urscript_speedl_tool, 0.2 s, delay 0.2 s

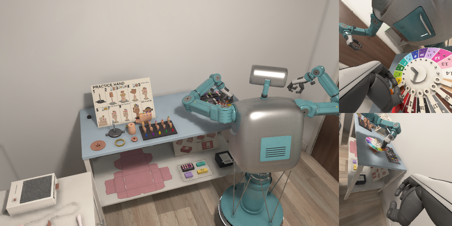R 875 1055 1704, 0 100 0, -81 0 59, 8, tips 17 31 106, 18 63 108, 6 43 74. L 405 1157 1729, 1 100 3, -94 0 33, 0, tips 17 -35 107, 19 -54 108, 6 -44 68. Base. Camera 1221, -1 58 81, 100 2 0

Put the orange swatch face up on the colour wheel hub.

speedl(in_tool([0.000, 0.000, 0.000, 0.00, 0.00, 0.00]), a=5) # right
rq_move(234) # right
set_thumb([0.000, 0.000, 0.000]) # right
set_index([0.000, 0.000, 0.000]) # right
set_middle([0.000, 0.000, 0.000]) # right
speedl(in_tool([0.001, -0.005, 0.019, 0.00, 0.00, 0.00]), a=5) # left
rq_move(253) # left
set_thumb([0.000, 0.000, 0.000]) # left
set_index([0.000, 0.000, 0.000]) # left
set_middle([0.000, 0.000, 0.000]) # left
set_base([0.000, 0.000, 0.00])
